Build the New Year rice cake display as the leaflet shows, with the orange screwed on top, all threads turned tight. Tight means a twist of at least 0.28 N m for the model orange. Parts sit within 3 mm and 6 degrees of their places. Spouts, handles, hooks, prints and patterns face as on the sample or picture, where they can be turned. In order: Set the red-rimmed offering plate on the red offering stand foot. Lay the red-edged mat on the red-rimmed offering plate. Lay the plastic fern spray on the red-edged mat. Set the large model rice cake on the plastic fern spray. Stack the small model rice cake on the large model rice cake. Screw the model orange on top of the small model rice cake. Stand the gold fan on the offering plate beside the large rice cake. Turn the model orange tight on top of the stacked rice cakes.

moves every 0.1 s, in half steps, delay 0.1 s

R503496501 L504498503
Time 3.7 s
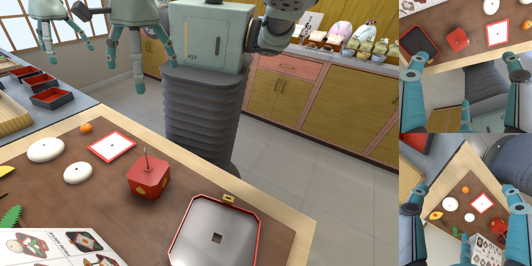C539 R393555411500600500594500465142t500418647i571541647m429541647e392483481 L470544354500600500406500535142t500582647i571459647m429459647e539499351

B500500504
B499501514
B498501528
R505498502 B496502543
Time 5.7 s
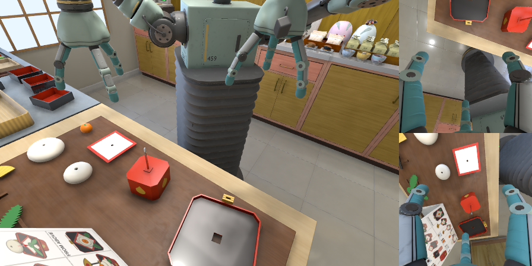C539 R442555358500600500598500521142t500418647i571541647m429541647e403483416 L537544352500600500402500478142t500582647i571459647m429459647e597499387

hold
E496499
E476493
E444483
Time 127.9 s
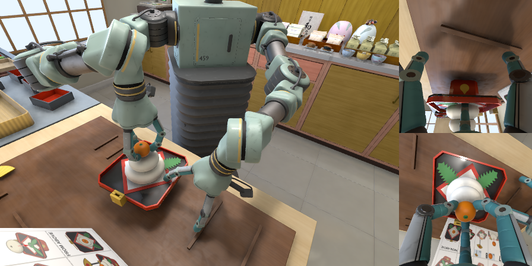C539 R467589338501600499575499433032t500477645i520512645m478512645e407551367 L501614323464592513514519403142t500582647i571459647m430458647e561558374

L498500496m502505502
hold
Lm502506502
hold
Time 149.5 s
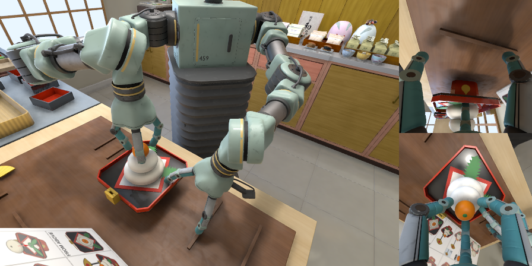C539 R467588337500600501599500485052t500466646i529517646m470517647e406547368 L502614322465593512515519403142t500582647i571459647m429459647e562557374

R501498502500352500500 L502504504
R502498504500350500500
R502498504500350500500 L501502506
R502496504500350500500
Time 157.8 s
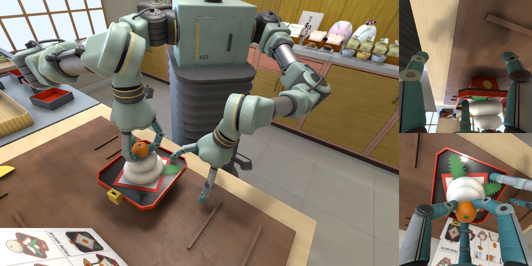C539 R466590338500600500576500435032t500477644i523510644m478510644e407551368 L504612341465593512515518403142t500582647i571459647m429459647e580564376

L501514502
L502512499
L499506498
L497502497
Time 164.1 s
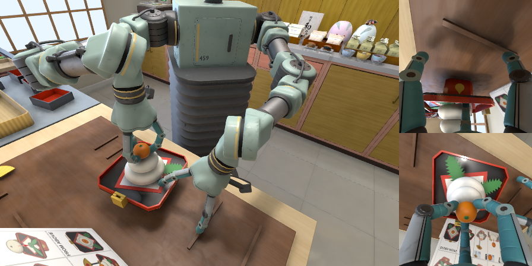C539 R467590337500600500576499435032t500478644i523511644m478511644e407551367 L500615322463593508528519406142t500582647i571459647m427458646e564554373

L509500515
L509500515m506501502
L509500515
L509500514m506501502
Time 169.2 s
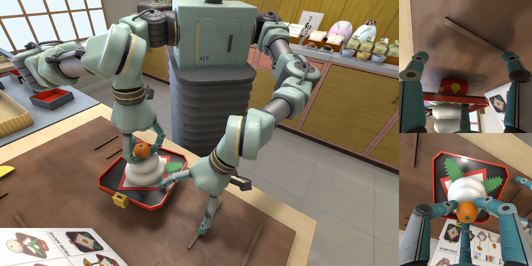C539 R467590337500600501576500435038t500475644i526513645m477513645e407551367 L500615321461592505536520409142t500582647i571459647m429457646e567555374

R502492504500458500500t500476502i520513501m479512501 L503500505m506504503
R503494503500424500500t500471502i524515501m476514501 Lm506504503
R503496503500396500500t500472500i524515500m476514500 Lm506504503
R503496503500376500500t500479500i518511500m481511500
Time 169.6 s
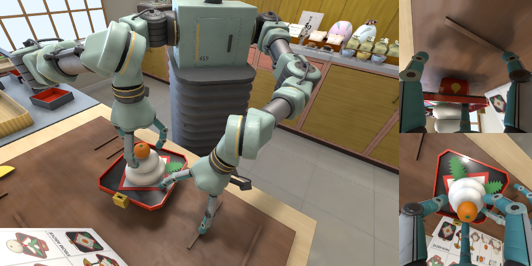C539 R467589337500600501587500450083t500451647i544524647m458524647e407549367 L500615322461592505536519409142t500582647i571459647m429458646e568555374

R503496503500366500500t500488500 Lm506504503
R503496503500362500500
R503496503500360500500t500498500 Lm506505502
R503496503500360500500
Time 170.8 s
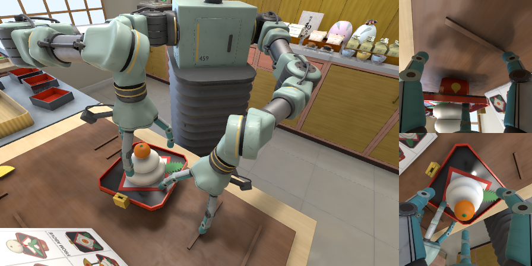C539 R468589337500600500513500599126t500429647i561535647m439535647e405537368 L500615322461592505535519409142t500582647i571459647m429459647e568555374

R503512503 Lm507503503
R502516504
R501518502
R501520502
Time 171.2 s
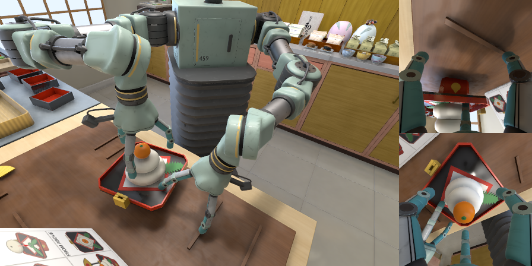C539 R468591337500600501510499600126t500429647i561535647m439535647e405538368 L500615322461592505535519409142t500582647i571459647m429459647e568555373

R501522502
R502522504
R501522502
R501522502
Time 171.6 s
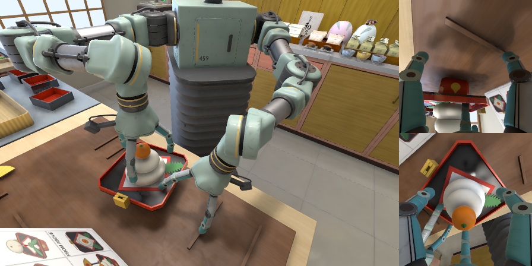C539 R467595337500600501510499599126t500429647i561535647m439535647e405540368 L500615322461592505536519409142t500582647i571459647m429459647e568555374

R501524502
R501524502
R502524504
R502524504
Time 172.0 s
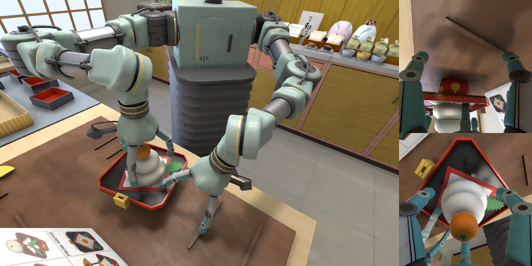C539 R467599337500600501510499600126t500429647i561535647m439535647e405542368 L500615322461592505536519409142t500582647i571459647m429459647e568555374

R502522504
R501518502
R503512501 Lm506503502
R503508501
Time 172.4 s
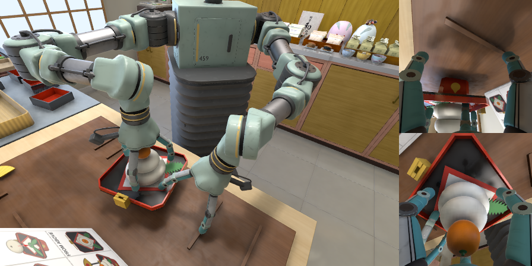C539 R467603337500600501510499599126t500429647i561535647m439535647e405544368 L500615322461592505536519409142t500582647i571459647m429459647e568555374

R503506501
hold
hold
hold
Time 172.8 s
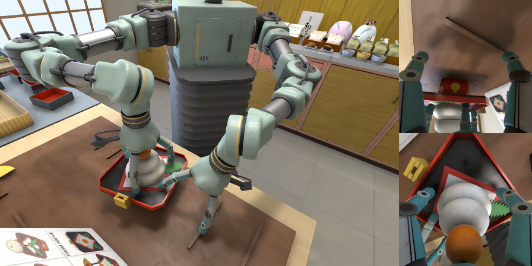C539 R468605337500600501510499600126t500429647i561535647m439535647e405545368 L500615322461592505536519409142t500582647i571459647m429459646e568555374

hold
Rt500506500i496498500m504498500 Lm506503503
hold
Ri496498500m504498500
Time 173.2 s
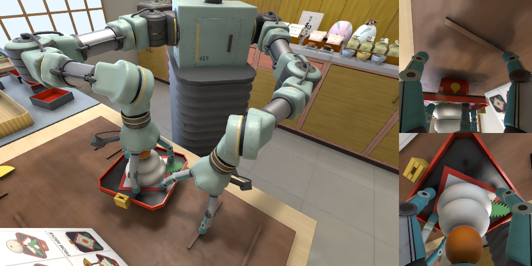C539 R468605337500600501510500600121t500432647i560534647m441534647e405545368 L500615322461592505536519409142t500582647i571459647m429459647e568555374

Ri496498500m504498500
Rt500501500i496498500m504498500
Rt500501500i496498500m504498500
Rt500502500i496498500m504497500
Rt500503500i496498500m504497500
Rt500504500i496498500m504497500
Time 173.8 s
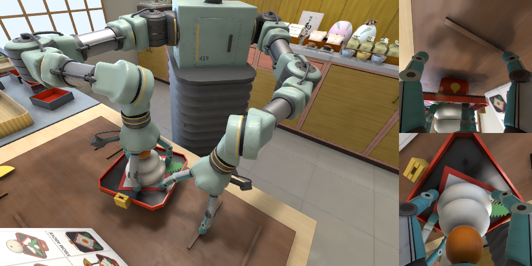C539 R468605337500600501510500600108t500436647i553531647m447530647e405545368 L500615322461592505536519409142t500582647i571459647m429459647e568555374

Rt500504500i496498500m501500500
Rt500503500i496497500
Rt500499500i496497500
Rt500500499i499499500m502499500
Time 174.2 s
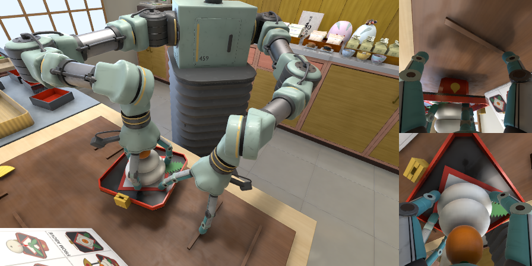C539 R468605337500600501510500600102t500440647i549529647m448530646e405545368 L500615322461592505536519409142t500582647i571459647m429459647e568555374

Rt500506500i493496500m509494500
Rt500512500i485492499m516491500 Lm507503502
Rt500515500i481489498m520489499
Rm519489499
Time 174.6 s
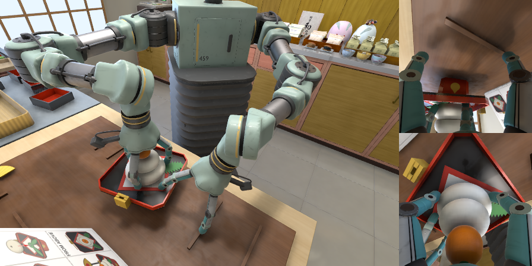C539 R468605337500600501510500600099t500441646i548528647m450529647e405545368 L500615322461592505536519409142t500582647i571459647m429459647e568555374

hold
hold
hold
hold
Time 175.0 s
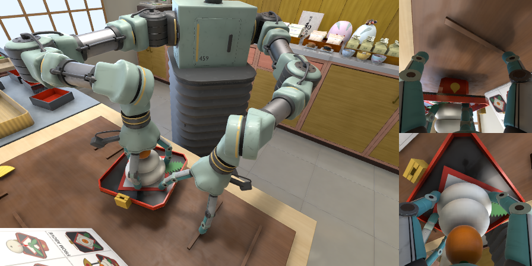C539 R468605337500600500510500600098t500441646i548527646m450529647e405545368 L500615322461592505536519409142t500582647i571459647m429459646e568555374

hold
R502496504
R502494504
hold
hold
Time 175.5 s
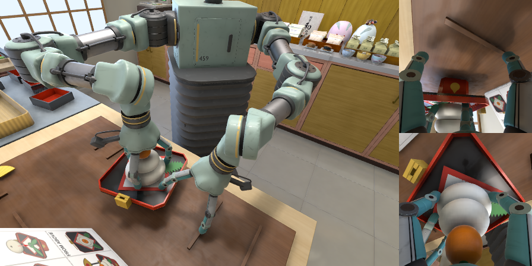C539 R468605337500600500510500600098t500441646i548527647m450529647e405545368 L500615322461592505536519409142t500582647i571459647m430459646e568555373

R501494502 L503494505m505504503
R501492502 L503488505
L503484505498496496500
L500484504499492498500
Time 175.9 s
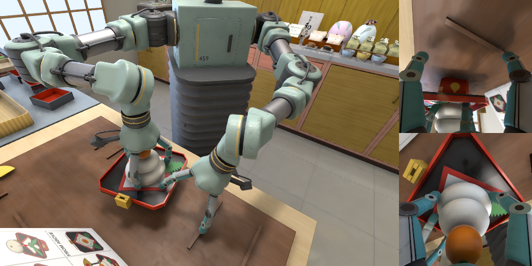C539 R468605337500600501510499600098t500441647i548527647m451529647e405545368 L500614322461592505536519409142t500582647i571459647m430460647e568554373

L494488501499484498500m503502501
L489492494500480500500m501501500
L489498494500482500500m497498498
L489504496500488500500m495497498
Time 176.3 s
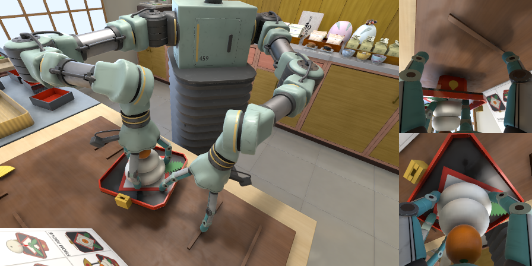C539 R467604337500600501510499599098t500441647i548527647m451529647e405545368 L499613321462593502542519411142t500582647i571459647m434462649e568553373

L494508501
L499508503
hold
hold
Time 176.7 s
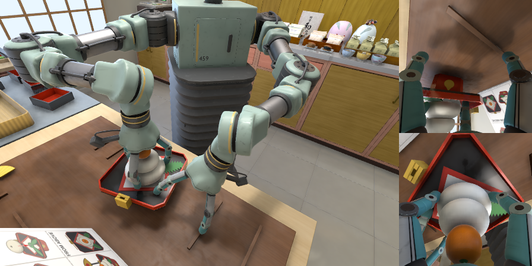C539 R467604337500600501510499599098t500441647i548527647m451529647e405545368 L497614320462593500547519414142t500582647i571459647m430459647e567554373

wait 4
L501496506
hold
hold
L503496505
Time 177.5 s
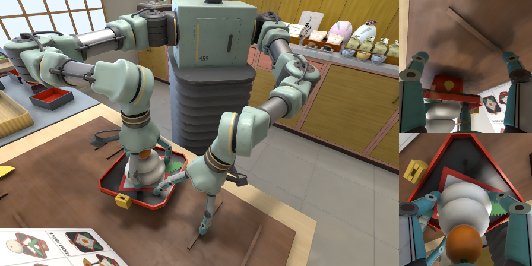C539 R467604337500600501510499600098t500441647i548527647m451529647e405545368 L498614320462593500547519414142t500582647i571459647m429459647e567555373

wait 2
Ri481491499m518489499
hold
L502498504
L503500505
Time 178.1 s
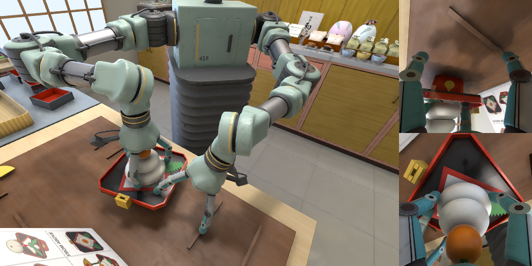C539 R467604337500600501510499600098t500441647i547527647m450528647e405545368 L498614321462593500547519414142t500582647i571459647m429459647e567555373

L505500506
L506498508
L509498509
L509498509500504500500
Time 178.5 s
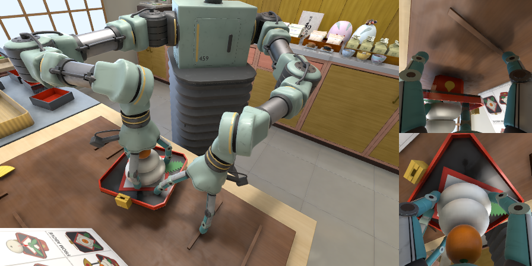C539 R467604337500600501510499600098t500441647i547527647m450528647e405545368 L498615321462593500547519414142t500582647i571459647m428459647e568555374

L510498508500508500500
L512496508500510500500m501500500
Ri483490498m519490499 L514496507500512500500
L514496507499512498500
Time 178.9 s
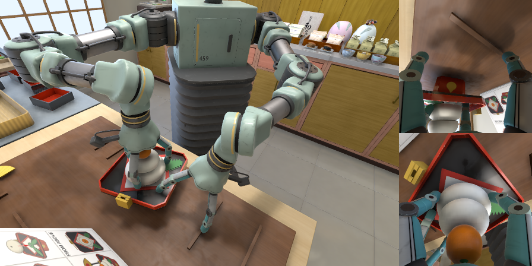C539 R467604337500600501510499600098t500441647i547527647m450528647e405545368 L499615322462593501544519412142t500582647i571459647m428459646e569555374

L512498508499512498500
L510498507498512501500
L507498506
hold
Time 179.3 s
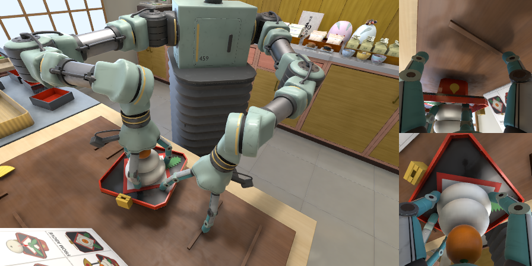C539 R467604337500600501510499600098t500441647i547527647m450528647e405545368 L501615322463593504538519409142t500582647i571459647m428459646e570554373

L502496504500502500500m502500501
hold
Lm502501501
hold
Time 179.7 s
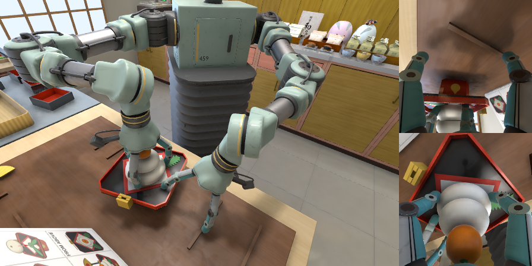C539 R468604337500600501510499600098t500441647i547527647m450528647e405545368 L501615322462592504536519409142t500582647i571459647m429459647e570554374

L503498507
L507498510
L510498511500502500500
L510498513500506500500m501500500
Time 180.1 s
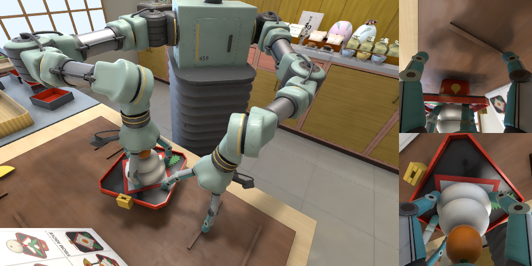C539 R467604337500600501510499599098t500441647i547527647m450528647e405545368 L502615323462593504536519409142t500582647i571459647m429459647e570554374

L510496511500510500500
L510496511499512498500
L508496512499512498500
L508498512499512498500
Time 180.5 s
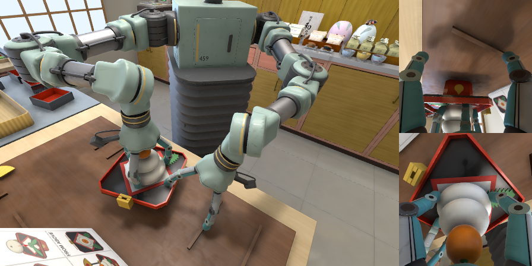C539 R468604337500600501510499600098t500441647i547527647m450528647e405545368 L503615324463593506531519407142t500582647i571459647m429459646e572554374

L508498512500512500500
L507498510500510500500
L504496509m501500501
L503496507500504500500
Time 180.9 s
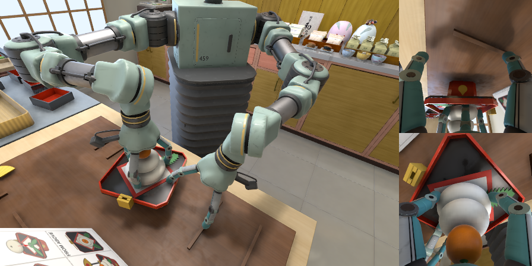C539 R467604337500600501510499600098t500441647i547527647m450528647e405545368 L504615325463593509525519405142t500582647i571459647m429459646e572554374

hold
hold
hold
L499492503
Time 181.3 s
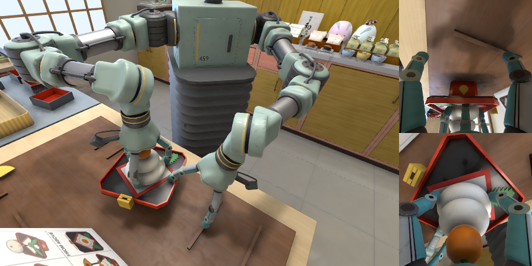C539 R467604337500600501510499600098t500441647i547527647m450528647e405545368 L504615326463593509524519405142t500582647i571459647m429459647e572554374

L499486503
Ri483490498m519491499 L500482504500502500500
L505482511500504500500
L510486526498508501500m500500499
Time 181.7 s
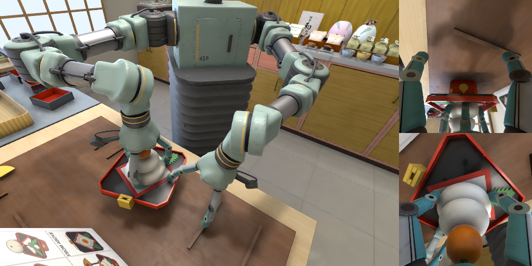C539 R467604337500600501510499600098t500441647i547527647m450529647e405545368 L504613326464593509524519405142t500582647i571459647m429459647e572553373

L516492539498510501500
L516496550498512501500
L514498549500512500500m499500500
L509502538500510500500
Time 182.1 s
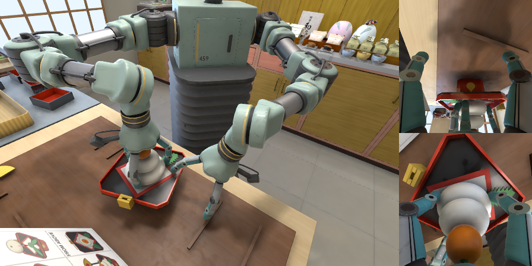C539 R468604337500600501510499599098t500441647i548527647m450529647e405545368 L506612331464593510519518403142t500582647i571459647m430459646e577552374

L505506524502508499500
L501510513
L503510505
L502508504
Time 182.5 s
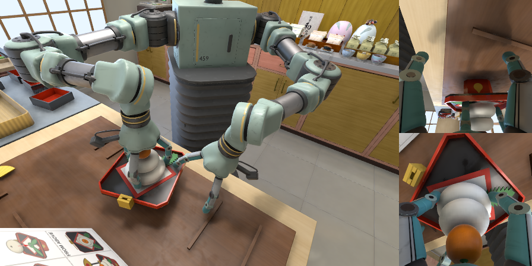C539 R467604337500600501510499600098t500441647i548527647m450529647e405545368 L506613335465593513515519403142t500582647i571459647m429459647e580553374

hold
L500500500
L500498496
L498498490
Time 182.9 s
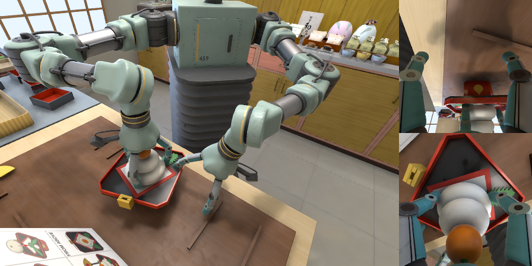C539 R467604337500600501510499599098t500441647i548527647m451529647e405545368 L506615334465593513514519403142t500582647i571459647m429459647e580554374

L496498486
L496498486
L496496486
L498496490
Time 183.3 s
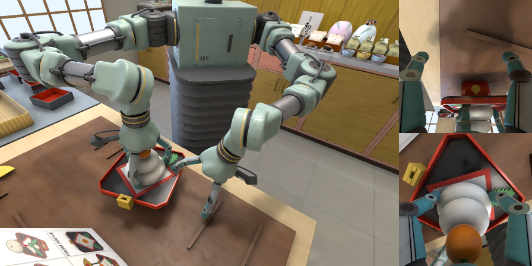C539 R467604337500600501510499600098t500441647i548527647m451529647e405545368 L505615332465593513514519403142t500582647i571459647m429459646e577554374

L497496495
L499498498
hold
hold
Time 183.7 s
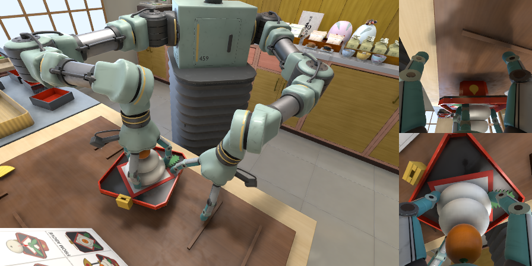C539 R467604337500600501510499600098t500441647i548527647m451529647e405545368 L505615330465593513514519403142t500582647i571459647m429459646e575553374

Lm501501500
Ri482491498m518490499
hold
L501498502
L501496497
L499496494
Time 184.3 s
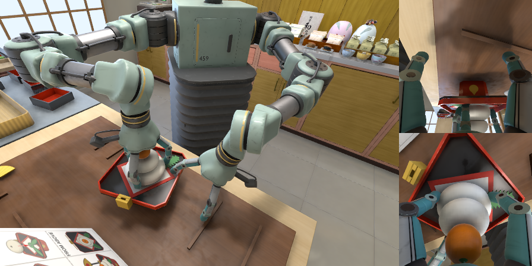C539 R467604337500600501510499599098t500441647i548527647m450529647e405545368 L505615330465593513514519403142t500582647i571459647m429459646e575553374

L498496492m500501501
L497498495
L499498498
hold
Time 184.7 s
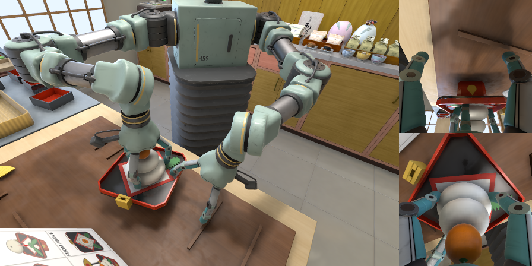C539 R467604337500600501510499599098t500441647i548527647m450529647e405545368 L505615329465593513514519403142t500582647i571459647m429459647e573553374

hold
hold
R502496504t500507501i491495500m509495500
Rt500499500i500500501m500500501 L501500502
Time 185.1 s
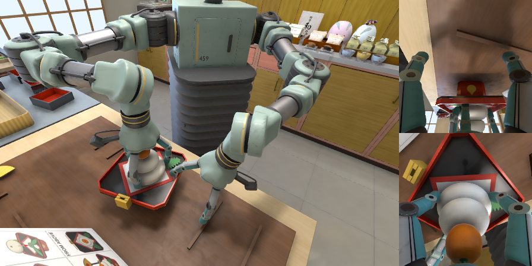C539 R467604337500600501510499599098t500441647i548527647m450529647e405545368 L504615328464593513514519403142t500582647i571459647m429459647e573553373

R502498504t500499500i501501500m499501500
Rt500498500i502501500m498501500
Rt500497500i503502500m497502500 L501500502
R501496502t500496500i505504500m496502500
Rt500498500
